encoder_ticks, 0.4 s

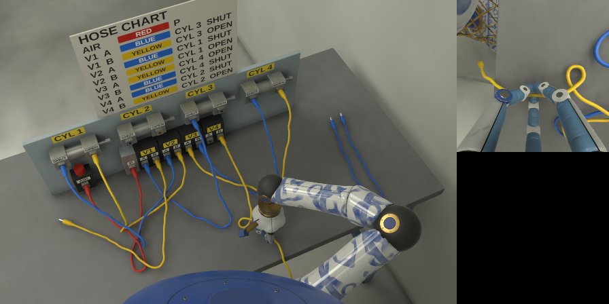R joints -85 -54 -92 138 -65 64 53, 331 -128 31, 0 0 -100, 96 -28 0, 0, tips 0 -6 147, 6 2 147, -4 4 147. Torso joints 508. Base. Camera -221 230 1387, 52 -23 -82, -42 -91 -1
1078,1428,1005,3613,1305,2773,2649,0,0,-6,147,6,2,147,-4,4,147,508,0,0,2048

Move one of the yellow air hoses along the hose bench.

1086,1435,1042,3586,1343,2803,2601,37,0,20,130,-25,-14,120,27,-16,119,508,0,0,2048
